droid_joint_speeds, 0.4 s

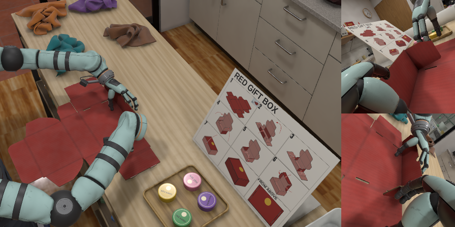R joints 61 45 -39 76 108 -84 -12, 587 -175 906, -1 -4 -100, 40 92 -4, 53, tips 13 6 104, 18 71 105, 4 72 106. L joints 68 25 -48 49 124 -52 -29, 636 0 878, -6 -47 -88, -58 73 -36, 81, tips 17 9 102, 17 -80 106, 4 -90 105. Torso joints 234. Base. Camera 306 -921 1897, 34 59 -74, 87 -50 0

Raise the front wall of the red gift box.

[0.05, -0.31, 0.15, -0.44, 0.42, -0.19, -0.80, 0.34, 0.000, 0.000, 0.000, 0.000, 0.000, 0.000, 0.000, 0.000, 0.000, 0.00, 0.00, 0.00, 0.00, 0.00, 0.00, 0.00, 0.00, 0.001, -0.006, 0.002, 0.002, -0.004, -0.001, 0.000, 0.000, 0.000, 0.000, 0.000, 0.000, 0.000]
